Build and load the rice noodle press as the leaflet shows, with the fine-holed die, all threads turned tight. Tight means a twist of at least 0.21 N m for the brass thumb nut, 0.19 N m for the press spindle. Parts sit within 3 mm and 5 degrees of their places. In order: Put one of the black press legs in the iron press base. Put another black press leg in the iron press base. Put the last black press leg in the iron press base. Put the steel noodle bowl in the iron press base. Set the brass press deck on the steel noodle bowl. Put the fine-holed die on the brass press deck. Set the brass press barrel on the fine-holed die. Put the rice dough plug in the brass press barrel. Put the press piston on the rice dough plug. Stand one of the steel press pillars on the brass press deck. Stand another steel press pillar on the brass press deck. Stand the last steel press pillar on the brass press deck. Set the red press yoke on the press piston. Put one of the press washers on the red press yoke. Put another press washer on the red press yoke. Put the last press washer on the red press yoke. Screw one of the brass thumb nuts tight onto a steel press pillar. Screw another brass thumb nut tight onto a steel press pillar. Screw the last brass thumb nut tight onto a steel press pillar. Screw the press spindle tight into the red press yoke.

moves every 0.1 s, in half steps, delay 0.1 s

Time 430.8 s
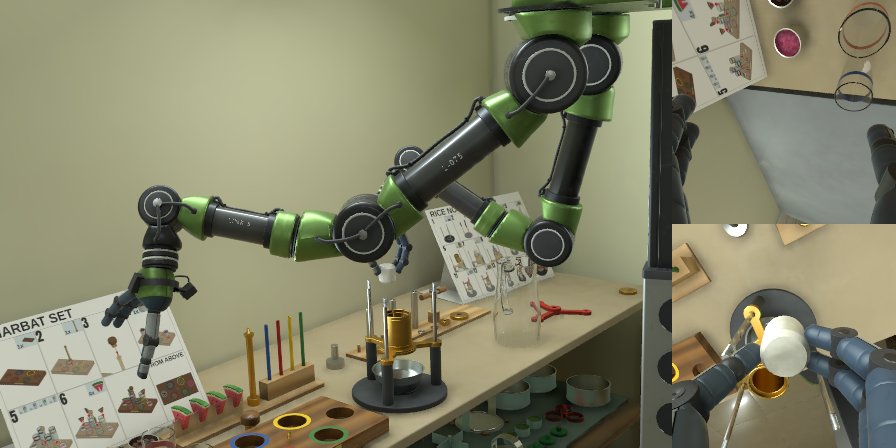C511 R521619710500600501587499550031t500475645i512524646m488523647e609605695 L404618594452587507551535421126t500575645i512426647m488426647e508572595

R520520374498440500500
R521554411498454500500
R516566452498472498500
R509560477498484500500
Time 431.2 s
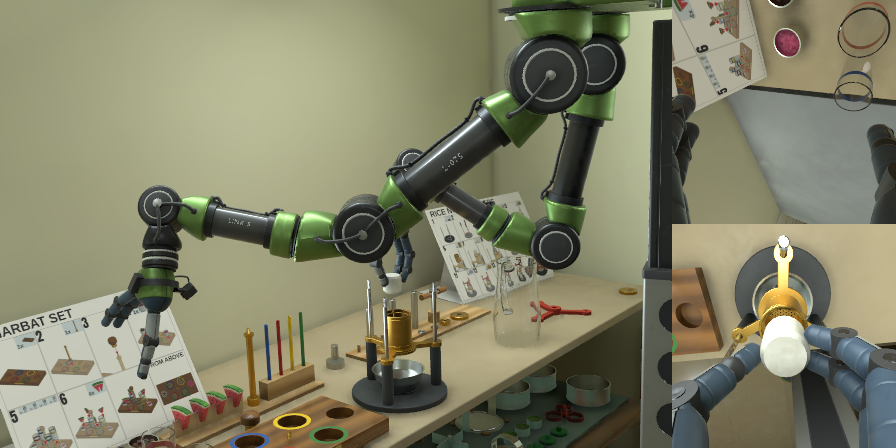C511 R523622690500600501566499575031t500475645i512524646m488523647e610605691 L404618594452587508551535422126t500575645i512426647m488426647e508572595

R505538493
hold
R504506499498500500500
hold
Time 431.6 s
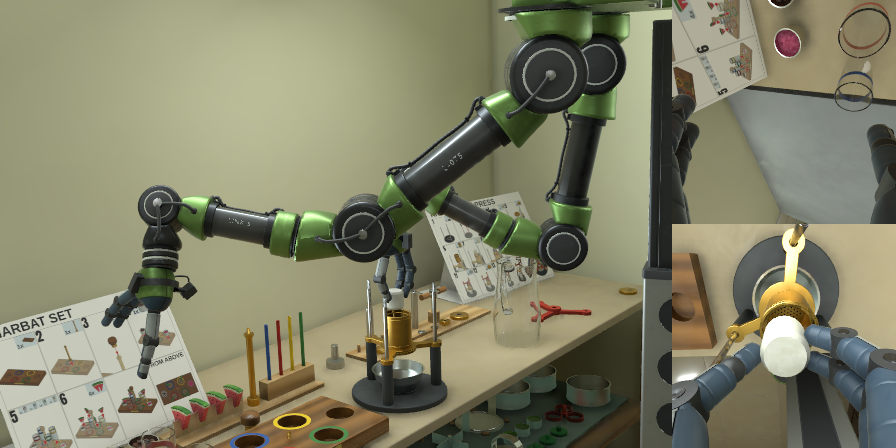C511 R523628689500600501563500578031t500475645i512524646m488523647e614606690 L404618594452587507551535421126t500575645i512426647m488426647e508572595

hold
R502498502
R502500504
R503504506
R505508505
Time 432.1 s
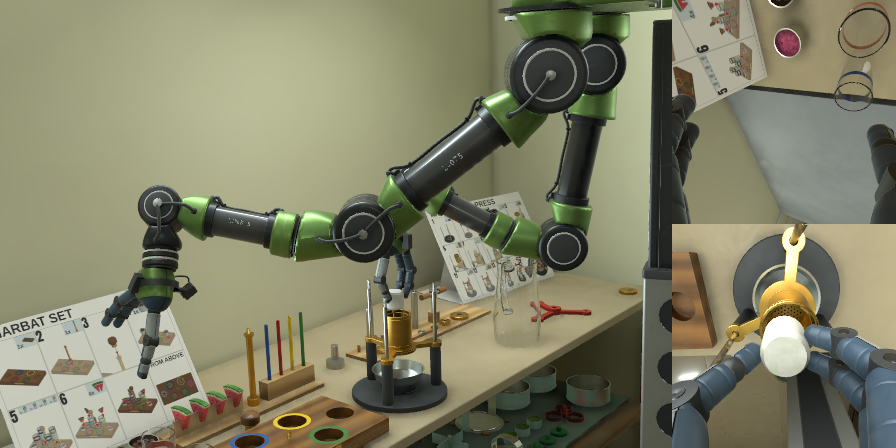C511 R523628689500600500563500578031t500476645i512524646m488523647e614606690 L404618594451587508551535421126t500575645i512426647m488426647e508572595

R507510505
R507510505
R504510503
R502510502t500504499m500496499
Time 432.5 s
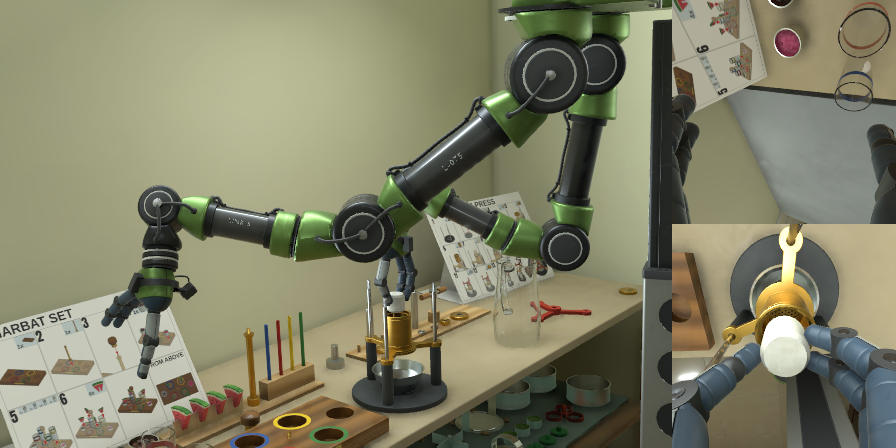C511 R524630689500600500563500578031t500476645i512524646m488523647e615606690 L404618594452587508551535421126t500575645i512426647m488426647e508572595

R502512500
R502512500
R502512500t500503499i500498500
R502512502m500497499
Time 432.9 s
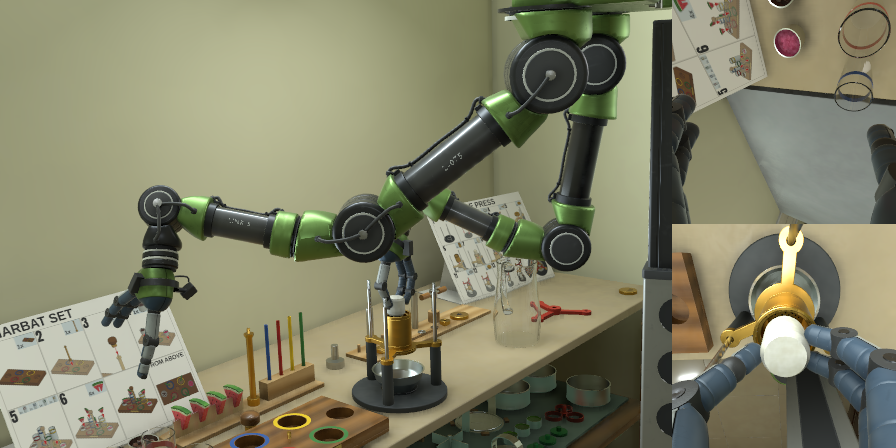C511 R524632689500600500563500578031t500476645i512524646m488523647e615606690 L404618594452587507551535421126t500575645i512426647m488426647e508572595

R504512501
R504512501
R504512499
R502510500
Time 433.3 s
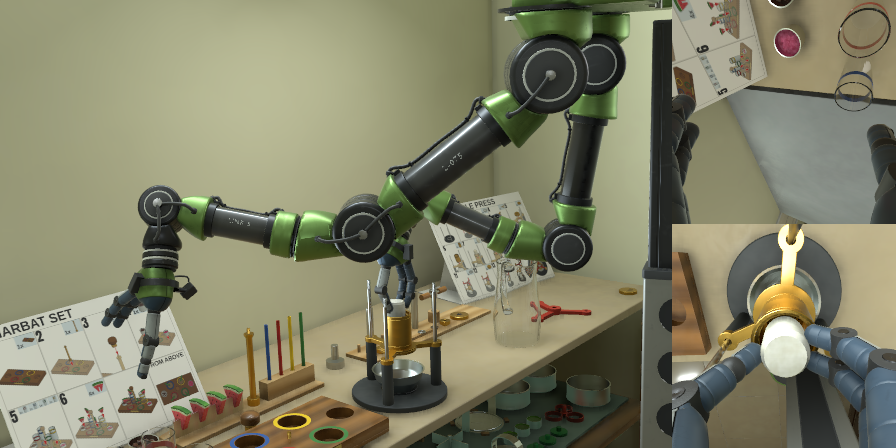C511 R524634689500600500563500578031t500476645i512524647m488523647e616606690 L404618594451587507551535421126t500575645i512426647m488426647e508572595

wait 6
R504498501
hold
hold
Rt500501500i500499500m500498500
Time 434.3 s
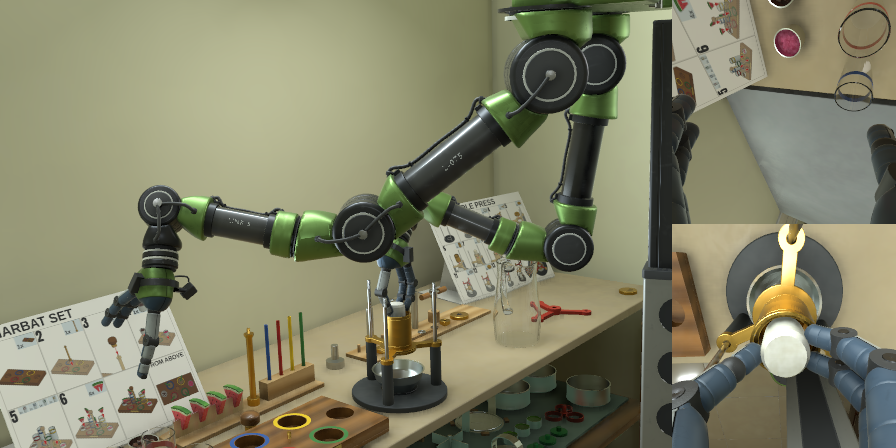C511 R524635689500600500563500578031t500476645i512524647m488523647e617606690 L404618594451587507551535421126t500575645i512426647m488426647e508572595

Rt500499500i500499500m500499500
Rt500498500i500502500m500502500
Rt500497500i500503500m500503500
Rt500497500i500505500m500505500
Rt500493500i500508500m500509500
Rt500492500i500508500m500509500
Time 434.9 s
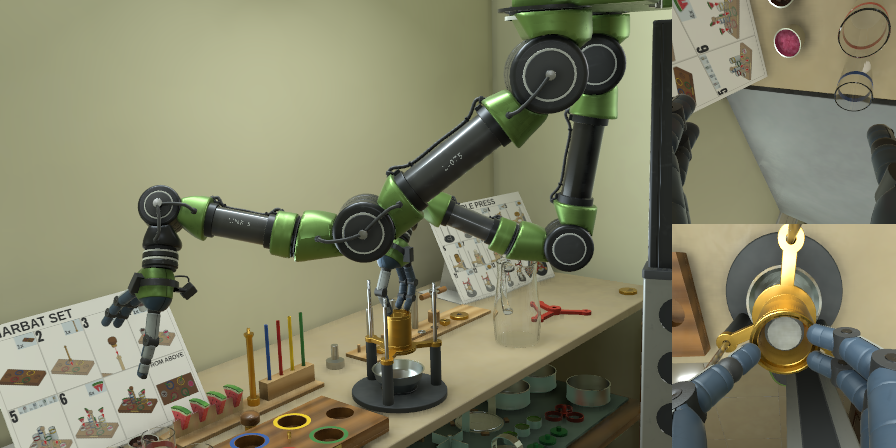C511 R524635689500600500563500578037t500473645i512527647m488526647e617606690 L404618594452587507551535421126t500575645i512426647m488426647e508572595

hold
hold
hold
R502492502
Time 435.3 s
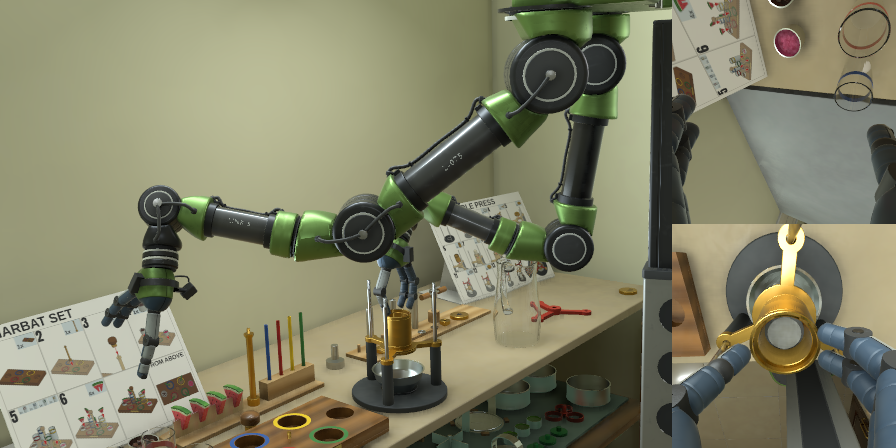C511 R524635689500600500563500578052t500465645i512534647m488534647e617606690 L404618594452587507551535421126t500575645i512426647m488426647e508572595

R502480502
R502468502
R504464501
R504468501
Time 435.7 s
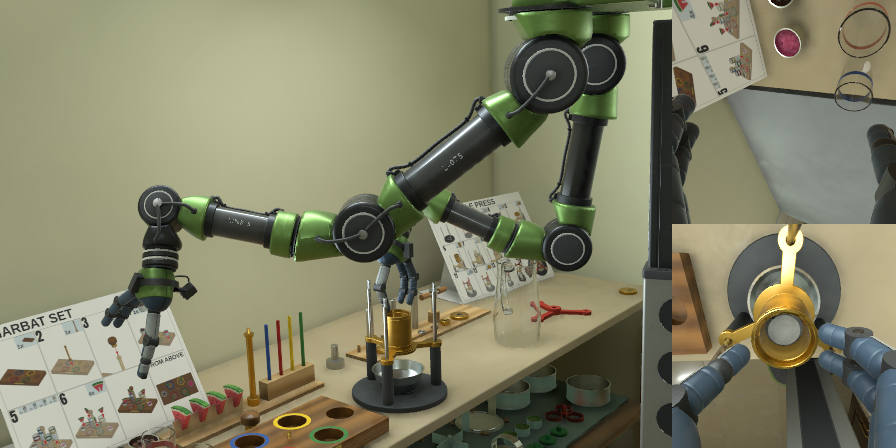C511 R524632690500600500563500578052t500465645i512534647m488534647e616606690 L404618594451587507551535421126t500575645i512426647m488426647e508572595

hold
R502490500
R502496500
hold
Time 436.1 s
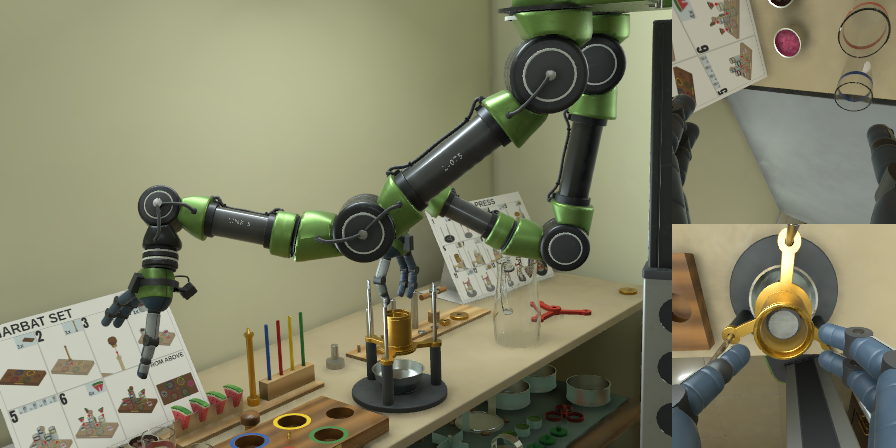C511 R524629690500600500563500578052t500465645i512534647m488534647e615606690 L404618594451587507551535421126t500575645i512426647m488426647e508572595

hold
R500484502500502500500t500504500i500495500m500496500
R497468508500506500500t500512500i500488500m500488500
R483452526500514498500i500488500m500488500
R468448546500524498500t500503499i500497499m500497499
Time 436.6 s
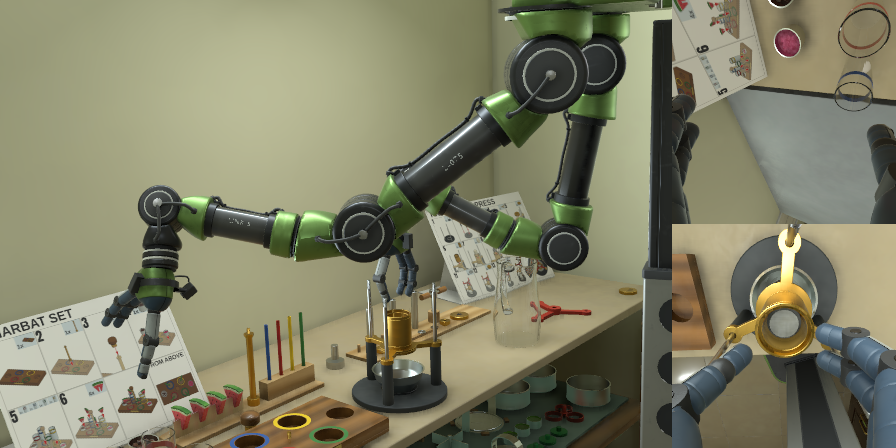C511 R524627690500600500564500577045t500469645i512530647m488531647e614606690 L404618594451587507551535421126t500575645i512426647m488426647e508572595

R441454578502534498500t500504499i500496499m500496499
R422466603502544498500t500501500i500498500m500498500
R407484623502548498500t500505500i500495500m500495500
R402500632502550498500
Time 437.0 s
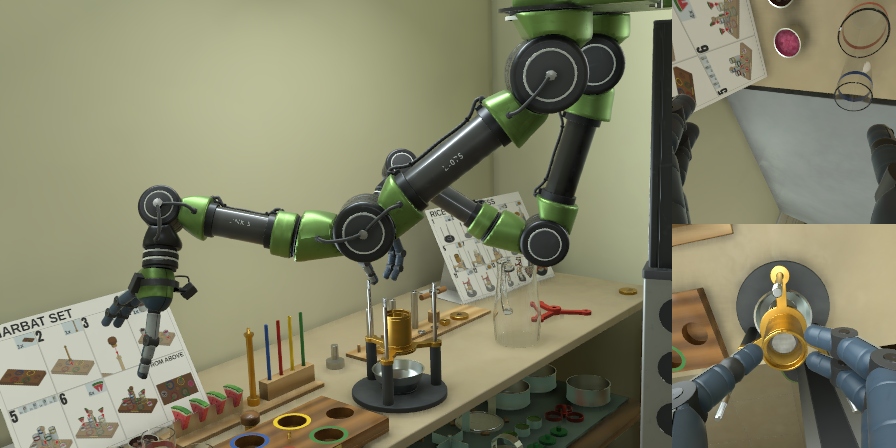C511 R516620700501600500576499565030t500476645i512523646m488524646e603603694 L404618594451587508551535421126t500575645i512426647m488426647e508572595

R402526632504550498500t500501501i500499500m500499500
R407552625504548498500i500501500
R419586609504544499500
R435614589504538501500
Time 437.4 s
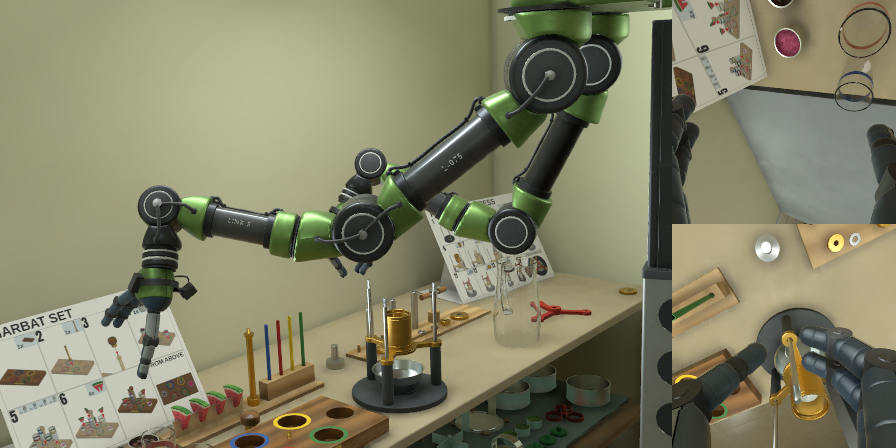C511 R499623721504600500591496542026t500478645i512521646m488521646e590597702 L404618594451587507551535421126t500575645i512426647m488426647e508572595

R454638564502530502500
R471646544502522502500
R485638526502514502500
R494618513502510502500
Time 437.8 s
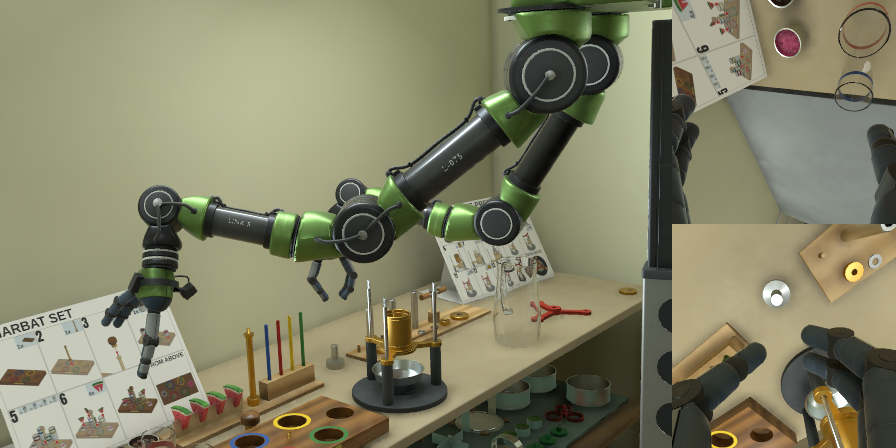C511 R490643733505600500597495524027t500478646i512521646m488521646e584594706 L404618594451587507551535421126t500575645i512426647m488426647e508572595

R501592504
R502568500
R504542499
hold
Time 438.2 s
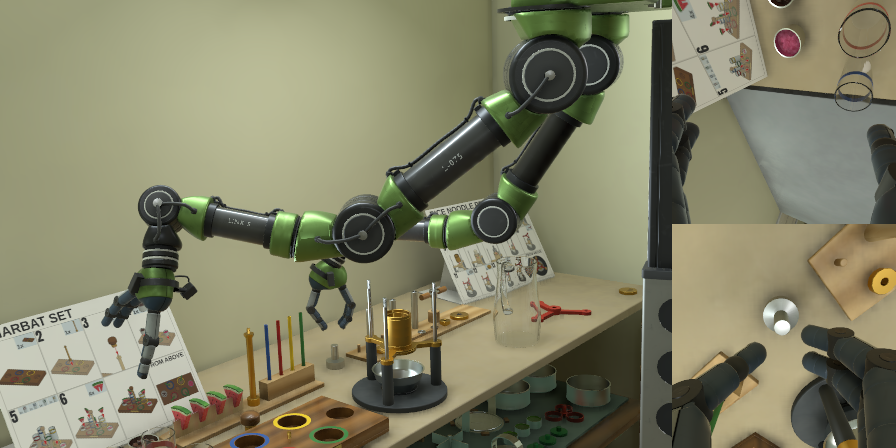C511 R488660735505600500598495520027t500478646i512521646m488521646e583593706 L404618594451587507551535421126t500575645i512426647m488426647e508572595

hold
hold
hold
hold
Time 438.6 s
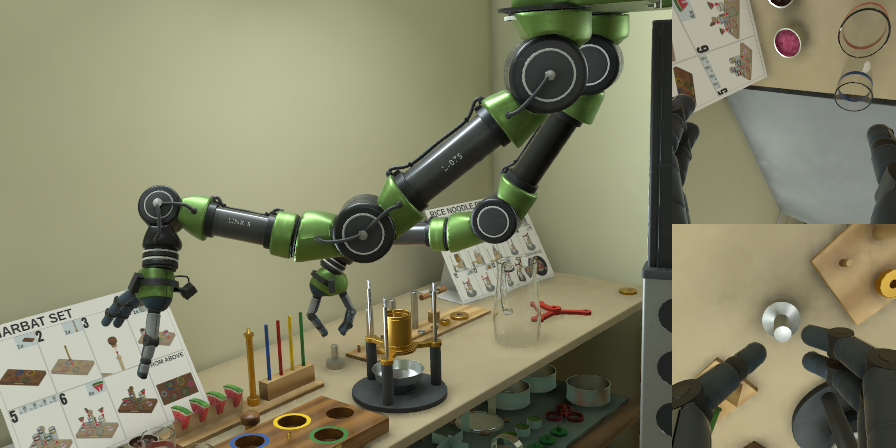C511 R488662735504600500598496520027t500478646i512521646m488521646e583593706 L404618594451587507551535421126t500575645i512426647m488426647e508572595

R502514498502502500500
R500532498
R499548496
R500550498
R502546500
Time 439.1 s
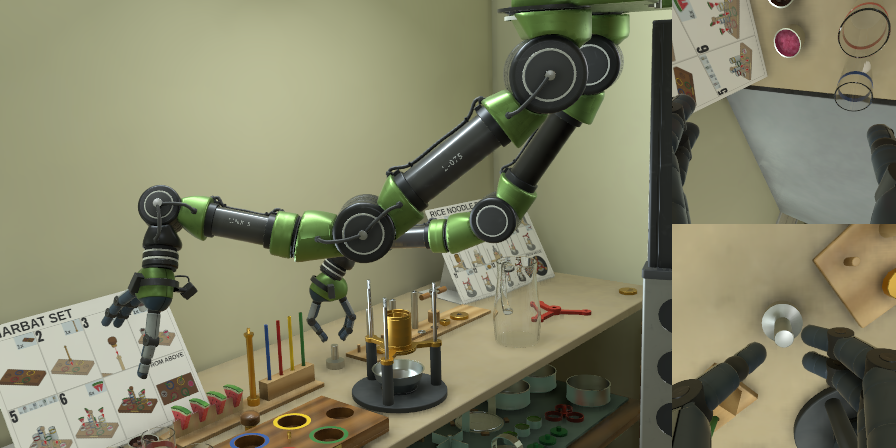C511 R488667735505600501598495519027t500478646i512521646m488521646e582593706 L404617594451587507551535421126t500575645i512426647m488426647e508572595

R504536501
R504522501
hold
hold
